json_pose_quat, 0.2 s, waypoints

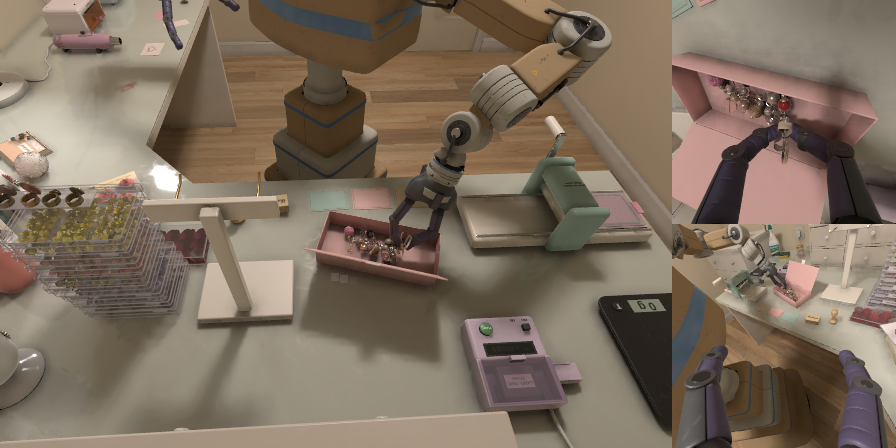R 286 -82 1042, -1 85 -53, 95 -16 -28, 126, tips 0 -74 146, 0 74 147. L 310 496 808, 44 -6 -90, -56 76 -32, 2, tips 0 11 145, 0 -7 146. Camera 725 680 1397, -47 -41 -78, -67 75 1
{"right": {"position": [0.286, -0.082, 1.042], "rotation": [0.398, -0.709, -0.512, -0.278], "gripper": 0.126, "thumb": [0.000, -0.074, 0.146], "index": [0.000, 0.074, 0.147]}, "left": {"position": [0.310, 0.496, 0.808], "rotation": [0.201, -0.328, 0.917, -0.105], "gripper": 0.002, "thumb": [0.000, 0.011, 0.145], "index": [0.000, -0.007, 0.146]}}

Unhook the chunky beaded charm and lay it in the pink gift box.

{"right": {"rotation": [0.397, -0.709, -0.512, -0.279]}, "left": {"position": [0.311, 0.495, 0.809], "rotation": [0.203, -0.329, 0.916, -0.104], "gripper": 0.000, "thumb": [0.000, 0.008, 0.144], "index": [0.000, -0.002, 0.144]}}
